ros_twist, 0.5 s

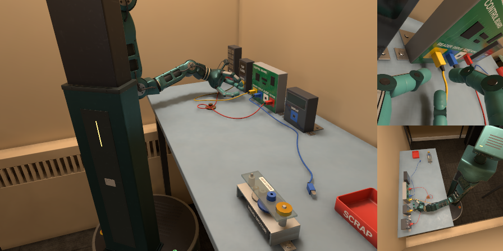R 312 -393 51, -21 -93 -30, -96 14 26, 28, tips 0 -23 152, 19 11 153, -20 11 153. Base. Camera -855 -624 461, 83 34 -44, 35 -93 -6

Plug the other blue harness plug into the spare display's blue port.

twist: {linear: {x: -0.078, y: 0.079, z: 0.059}, angular: {x: -0.13, y: 0.00, z: 0.16}}
gripper: {position: 0.032}
thumb: {thumb_x: 0.000, thumb_y: -0.002, thumb_z: 0.000}
index: {index_x: 0.002, index_y: 0.001, index_z: 0.000}
middle: {middle_x: -0.002, middle_y: 0.003, middle_z: 0.000}
cmd_vel: {linear: {x: 0.000, y: 0.000}, angular: {z: 0.000}}
